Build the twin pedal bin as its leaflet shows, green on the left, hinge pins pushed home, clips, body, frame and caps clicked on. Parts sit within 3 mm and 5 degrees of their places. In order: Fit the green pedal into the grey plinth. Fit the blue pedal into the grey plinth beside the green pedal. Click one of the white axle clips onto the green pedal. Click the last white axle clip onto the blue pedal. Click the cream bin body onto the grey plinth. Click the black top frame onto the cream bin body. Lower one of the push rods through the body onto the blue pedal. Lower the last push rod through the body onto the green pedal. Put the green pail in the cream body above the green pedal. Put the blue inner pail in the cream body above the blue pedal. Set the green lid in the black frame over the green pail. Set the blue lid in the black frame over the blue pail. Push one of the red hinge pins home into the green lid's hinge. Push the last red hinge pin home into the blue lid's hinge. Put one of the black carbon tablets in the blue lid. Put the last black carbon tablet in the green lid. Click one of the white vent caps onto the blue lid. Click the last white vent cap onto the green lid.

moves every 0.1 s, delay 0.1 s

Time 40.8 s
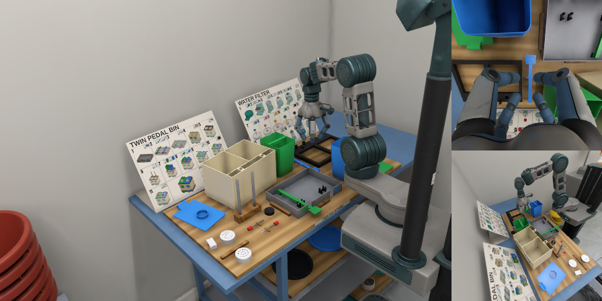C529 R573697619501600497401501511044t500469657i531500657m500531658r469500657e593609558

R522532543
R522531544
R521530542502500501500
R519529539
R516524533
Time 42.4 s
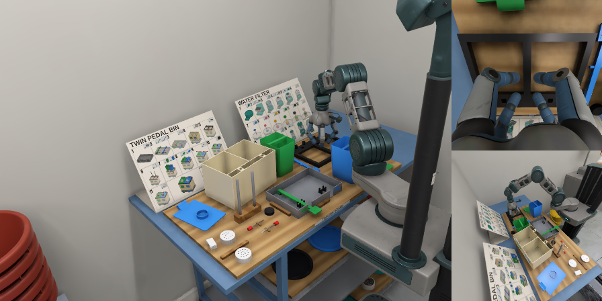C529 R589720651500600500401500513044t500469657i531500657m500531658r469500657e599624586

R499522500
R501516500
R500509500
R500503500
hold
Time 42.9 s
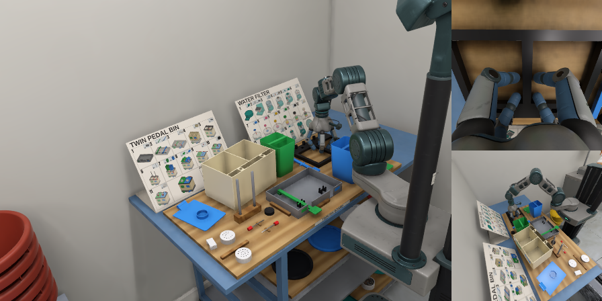C529 R588729651499600500401500512044t500469657i531500657m500531658r469500657e599628589

Rt500505500i496500500m500495500r505500500
R500500500
Rt500505500i496500500m500495500
Rt500505500i496500500m500495500r505500500
Rt500505500i496500500m500495500r505500500
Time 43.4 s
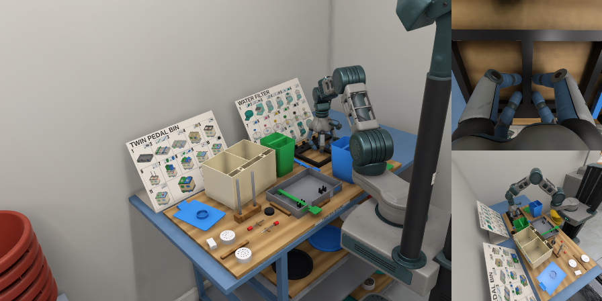C529 R588729651499600500401499512033t500474657i527500657m500526658r474500657e599628589

Rt500505500i496500500m500495500r505500500
Rt500503500i496500500m500499500r505500500
Rt500505498i493500497m500491496r507500497
Rt500516492i476500488m500474486r524500487
Rt500526484i463500475m500460473r537500474
Rt500528482i459500471m500457469r541500470
Ri461500472m500459470r539500471
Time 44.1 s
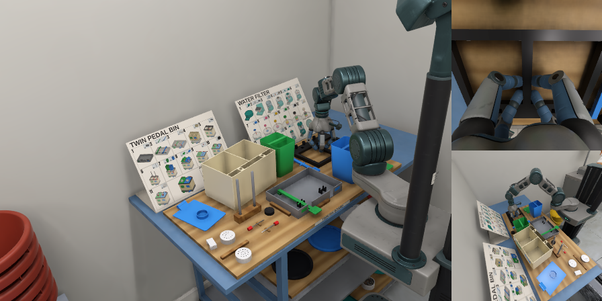C529 R588729651499600500401499512023t500480656i522500656m500521657r479500657e599628589

Rt500526484
hold
hold
R503493501
R506487501501500500500
R512490502501499501500
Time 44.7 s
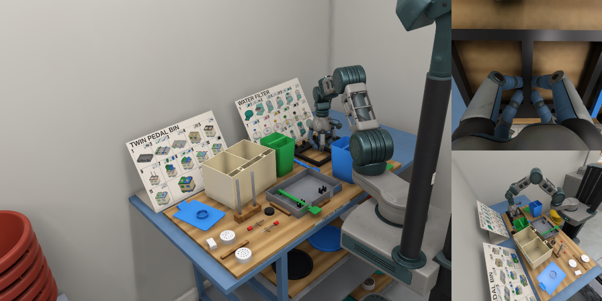C529 R589726651499600500401499512022t500480656i521500656m500521657r480500656e599626588

R514497502
R511501502
hold
hold
hold
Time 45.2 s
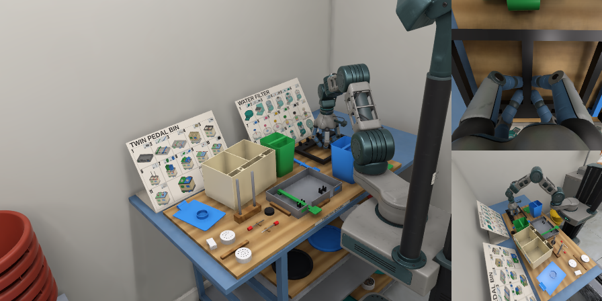C529 R593726652498600500401498511022t500480656i521500656m500521657r480500656e602626589

hold
R500503500
R500506500500500501500
R500508500
R501508500t500519489i469500481m500467479r531500480
R500505500t500507497i489500495m500488495r511500495
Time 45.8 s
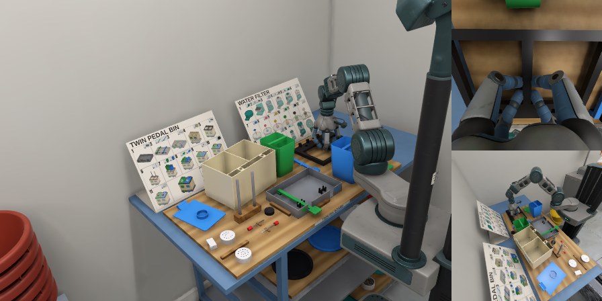C529 R593728652498600500401498511022t500480656i521500656m500521657r480500656e602627589

Rt500499500i501500500m500501500r499500500
Rt500497500i503500500m500503500r497500500
Rt500495500i505500500m500505500r495500500
Rt500493500i506500500m500506499r493500500
Rt500493501i507500501m500507500r492500501
Rt500493502i506500501m500504500r493500501
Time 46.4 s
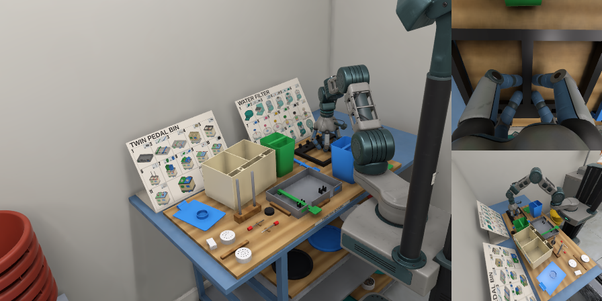C529 R593729652498600500401498511034t500474656i527500656m500527657r474500657e602627590

Rt500494502r494500501
Rr497500500
Rt500502499i494500498m500494498r507500498
Rt500508497i485500495m500486495r515500495
Rt500513495i478500491m500479491r523500491
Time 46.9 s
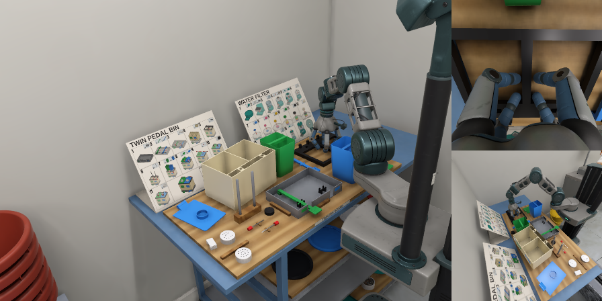C529 R593729652498600500401498511033t500473656i527500656m500525656r474500656e602627590

Rt500512495i481500491m500482491r520500491
R500493500t500493503i508500503m500509503r492500503
R500480499499499500500t500491504i510500504m500511504r490500504
R493468497499499501500t500490504i512500505m500512505r489500504
R482464492499500501500t500496501i506500502m500506502r494500502
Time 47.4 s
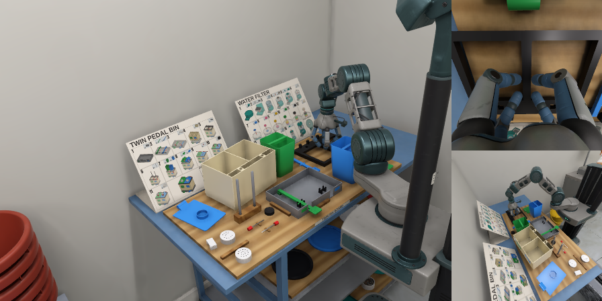C529 R593722651497600500401497510042t500469658i530500658m500530658r470500658e603625588

R470466487499500501500t500501500i501500500m500499500r499500500
R462469483498500502500t500502499i498500499r502500499
R459472482
R459473482498499501500
R457473481498499501500i499500500
